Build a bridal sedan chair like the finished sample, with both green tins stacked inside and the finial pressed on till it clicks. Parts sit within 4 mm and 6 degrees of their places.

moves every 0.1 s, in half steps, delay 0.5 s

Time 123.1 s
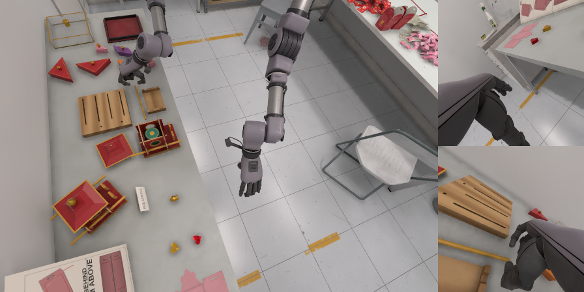C564 R420688411500600500400500491017t515524608i523568610m505544574r489540566l473538559e444610491 L539691302500600500492500600096t515512623i526395624m505394625r484394622l460398603e567615399

R500518500i500495500
R500506500t500502500i500495500
Rt500502500i500496500
Rt500503500i500496500
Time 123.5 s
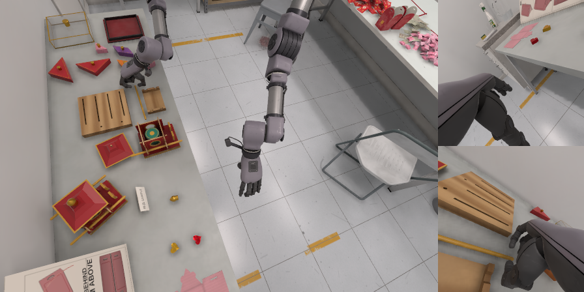C564 R420694411500600500400500491012t516527608i522564610m505544574r489540566l473538559e447613489 L539691302500600500492500600096t515512623i526395624m505394625r484394622l460398603e567615399

Rt500503501i500496501
Rt500504501i500496501
Rt500504501i500496501
Rt500504500i500495500
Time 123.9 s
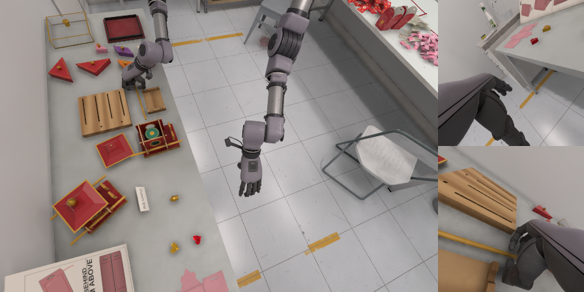C564 R420696411500600500400500491006t516530608i522559609m505544574r489540566l473538559e448614488 L539692302500600500492500600096t515512623i526395624m505394625r484394622l460398603e567615399

Rt500504500i500498500
Rt500501499i500499499
Rt501503498i500497497m500500498r500500498l500500498
Rt501505497i500494496m500500497r500500497
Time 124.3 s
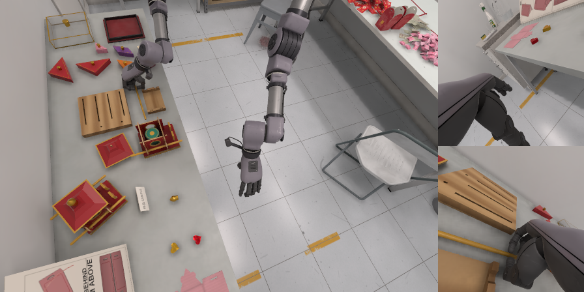C564 R420696411500600500400500491000t516534608i521554609m505544574r489540566l473538559e447614488 L539691302500600500492500600096t515512623i526395624m505394625r484394622l460398603e567615399

R501496502m500500497l500500497
R501486502t501506498m500500497r500500497
R500480500m500500497r500500497l500500498
R500480500i500494497m500500497l500500498
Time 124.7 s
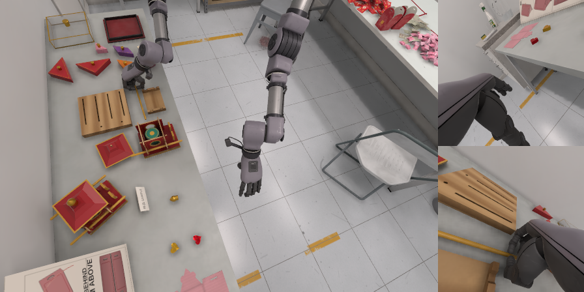C564 R420696411500600500400500491000t516535608i521553609m505544574r489540565l473538559e447614488 L539691302500600500492500600096t515512623i526395624m505394625r484394622l460398603e567615399

R500482500m500500497r500500497l500500498
R500482500
Rm500500497r500501497l500501498
hold
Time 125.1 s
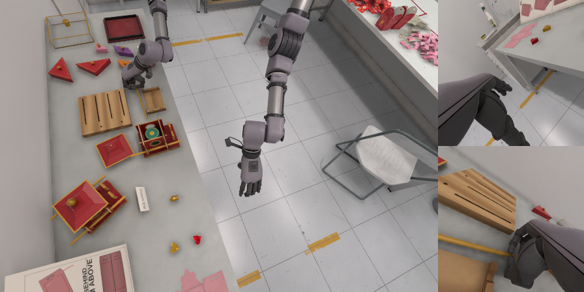C564 R420694411500600500400500491000t516536607i521552609m505544570r489540562l473538556e447613489 L539691302500600500492500600096t515512623i526395624m505394625r484394622l460398603e567615399

R500500500m500500497l500501498
Rm500501498r500501499
Rm500501498l500500502
Rr500501499
